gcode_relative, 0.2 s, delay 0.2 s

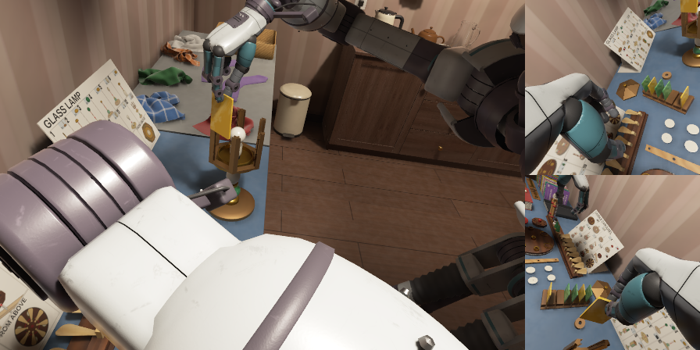R 694 -96 1153, 8 6 -100, 75 65 10, 0, tips 21 49 153, 25 68 155, 9 55 79. L 768 354 1103, -3 1 -100, -71 70 3, 45, tips 22 -26 153, 33 -90 155, 9 -91 155. Base. Camera 618 588 1481, -4 -79 -61, -99 -6 14

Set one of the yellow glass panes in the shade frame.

T1 G91 G1 X-0.5 Y-5.1 Z-0.1 A0.1 B-0.1 C1.0 S0.2
T2 G91 G1 X0.0 Y0.0 Z0.0 A0.0 B0.0 C0.0 S44.4
